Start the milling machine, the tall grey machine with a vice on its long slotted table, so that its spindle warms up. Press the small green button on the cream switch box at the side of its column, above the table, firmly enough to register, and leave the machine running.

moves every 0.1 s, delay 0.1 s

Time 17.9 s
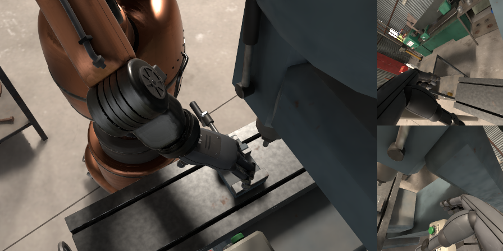C560 R509639309500600500599500486081t513490603i518589604m503590605r489590602e445566369 L592642401500600500401500513080t513510603i518411604m503411605r489410602e507582453

hold
Rt506503501i500503499m500501500
R499500500t531522501i501508497m500508499r500503499
Rt549548489i503521488m500519496r499511496
Rt544570472i504527481m500530487r497524487
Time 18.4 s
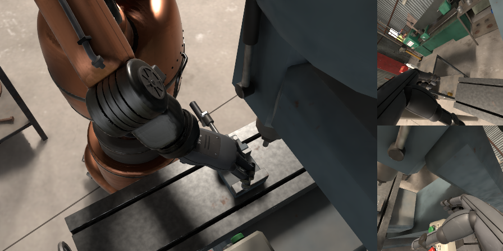C560 R509639308500600500599500486081t530499605i518593603m503594605r489591602e444566369 L591642401500600500401500513080t513510603i518411604m503411605r489410602e507582453

Rt511576460i504524481m500529483r496526483
Rt490556468i502514486m500516489
Ri501503497m501508493r499507493
Ri501500500
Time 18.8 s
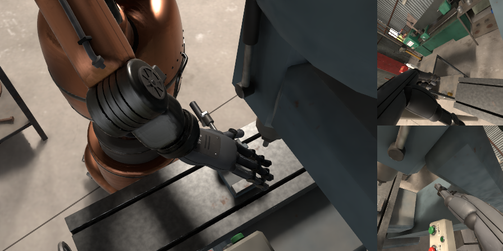C560 R509639308500600500599500486027t555582565i522619584m503625590r486618585e444566369 L591642401500600500401500513080t513510603i518411604m503411605r489410602e507583453

Rt493499504i501492507m500482511r500491507
Rt491492511i502484513m500433513r502453517
Rt486486514i501477516m501410482r505419495
Rt481484511i501483511m501429455r506425461
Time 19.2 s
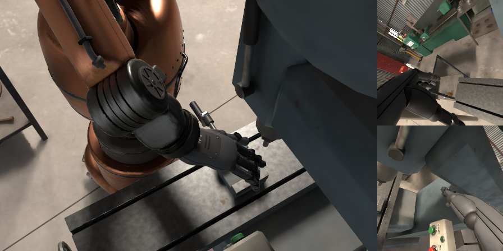C560 R509639308500600500599500486004t545580571i524608593m504584606r487592600e444566369 L592642401500600500401500513080t513510603i518411604m503411605r489410602e507583453

Ri500489506m501469455r504458449
Rt490495501i500494502
Rt497497500i500497501m500500494
Rt499498500m500501495r500500496
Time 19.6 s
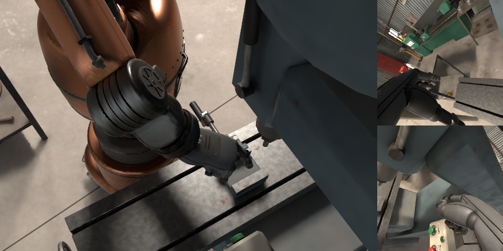C560 R509639308500600500599500486000t528567579i524593602m505533558r492532552e444566369 L592642401500600500401500513080t513510603i518411604m503411605r489410602e507583453

R502506501497501502500
R505516503492503504500
R506524504488504505500
R506528504487503505500
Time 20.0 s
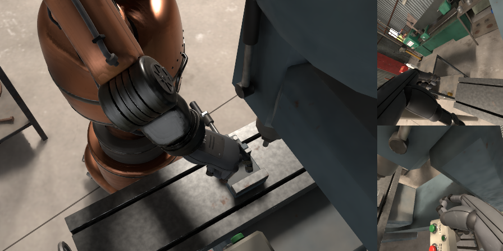C560 R510643309496600492599503483000t527566579i524592602m505534554r492532549e445566369 L592642401500600500401500513080t513510603i518411604m503411605r489410602e507583453

R506530504486502505500
R505531503486502504500
R503531502487500501500
R502530502488498498500
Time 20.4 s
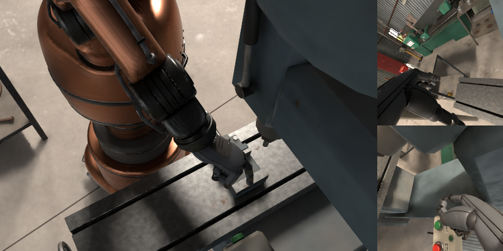C560 R512657309489596473598505479000t527566579i524592602m505534554r492531549e447566368 L592642401500600500401500513080t513510603i518411604m503411605r489410602e507583453

R499527501489498497500
R498524499490497495500
R496521498490496493500
R495518498491495490500
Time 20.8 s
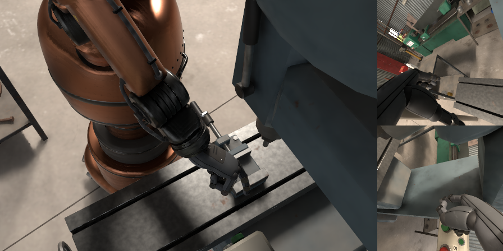C560 R512668309496590457598497483000t527566579i524592602m505534554r492531549e450568363 L592642401500600500401500513080t513510603i518411604m503411605r489410602e507583453

R493515496492495489500
R493514494494494487500
R492512492494495486500
R491510492495495485500
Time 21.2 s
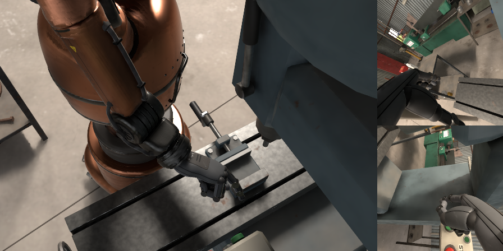C560 R510675306515584448597478492000t527566579i524592602m505534554r492531549e452572356 L592642401500600500401500513080t513510603i518411604m503411605r489410602e507583453

R490507492495496484500
R489505492494498483500
R489503493493501483500
R489502493493503483500
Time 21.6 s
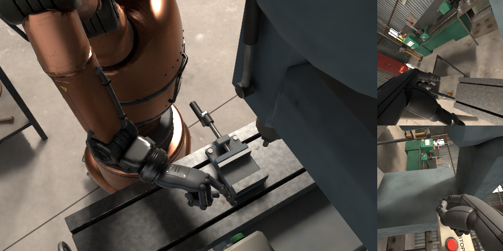C560 R505677302538571441588453499000t527566579i524592602m505534554r492531549e453582342 L592642401500600500401500513080t513510603i518411604m503411605r489410602e507583453

R489501494492505483500
R490501495492507483500
R492501496492508484500
R494499496492510485500
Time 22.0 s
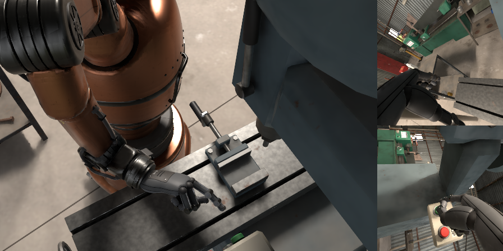C560 R502678300547556431576435498000t527566579i524592602m505534554r492531549e453591333 L592642401500600500401500513080t513510603i518411604m503411605r489410602e507583453

R497498496493511487500
R500498498495511490500
R501498499496508493500
R500499500498504497500
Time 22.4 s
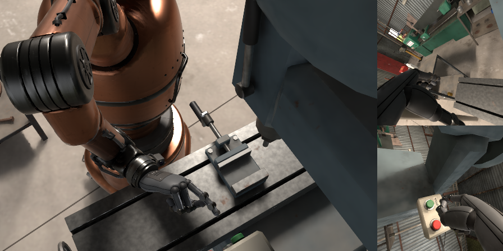C560 R501677299544541420563422494000t527566579i524592602m505534554r492531549e455602326 L592642401500600500401500513080t513510603i518411604m503411605r489410602e507583453

hold
hold
R500499500
R505502497
R512508491
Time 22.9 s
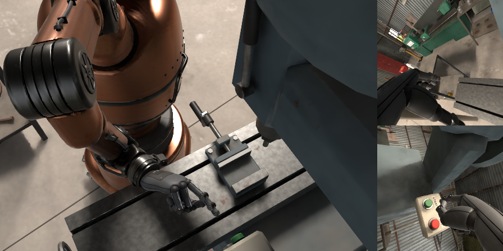C560 R501676298542539418561421494000t527566579i524592602m505534554r492531549e455604325 L592642401500600500401500513080t513510603i518411604m503411605r489410602e507583453

R516510487
R515507486
R510503488
R506501490 L499499501
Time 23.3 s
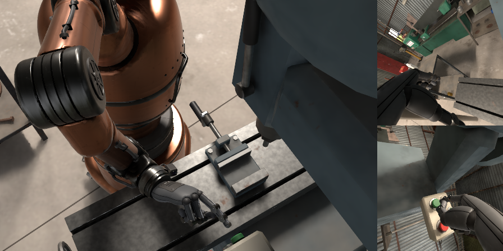C560 R506680293543539419561421494000t527566579i524592602m505534554r492531549e458607324 L592642401500600500401500513080t513510603i518411604m503411605r489410602e507583453

R505500492
R504500493
R503500495
hold
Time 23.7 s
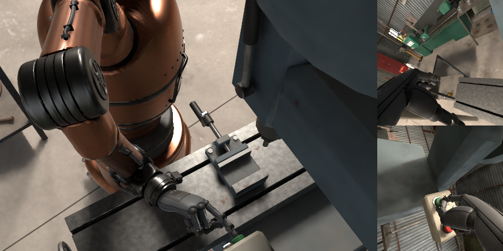C560 R509680290543539419561421494000t527566579i524593602m505534554r492531549e459607324 L591642401500600500401500513080t513510603i518411604m503411605r489410602e507582453

hold
hold
R490501511501501501500
R478503522503501501500
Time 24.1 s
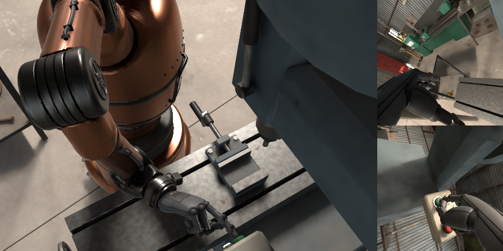C560 R509680289543539419561421494000t527566579i524592602m505534554r492531549e459607323 L591642401500600500401500513080t513510603i518411604m503411605r489410602e507582453

R465508526504500502500e484502497
R455512524505500503500e477506495
R451516517506500503500e465509495
R451519511506500503500e455511496
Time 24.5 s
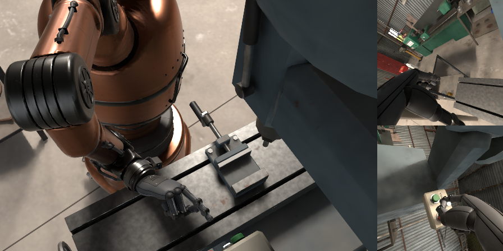C560 R495684299541545421563423490000t527566579i524592602m505534554r492531549e453608322 L592642401500600500401500513080t513510603i518411604m503411605r489410602e507582453

R458518506505500503500e455510499
R468513503504500502500e468506501
R482507501e484503501
hold
